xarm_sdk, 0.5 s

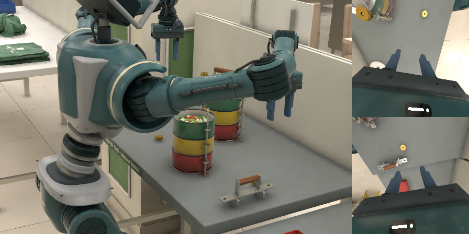R 453 -251 1058, 2 -1 -100, 100 1 2, 50. L 394 325 1092, -1 -1 -100, -97 25 1, 50. Base. Camera -504 -1372 1584, 45 82 -35, 88 -48 3
right.set_servo_cartesian([453.4, -250.9, 1057.9, 178.9, 0.3, 90.8])
right.set_gripper_position(390)
left.set_servo_cartesian([394.1, 324.9, 1091.9, 179.5, -0.6, -104.7])
left.set_gripper_position(390)
base.move(0.0, 0.0, 0.0)

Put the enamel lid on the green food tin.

right.set_servo_cartesian([453.4, -250.9, 1057.7, 179.0, 0.4, 90.8])
left.set_servo_cartesian([445.0, 427.7, 1059.6, 179.7, -0.2, -104.8])
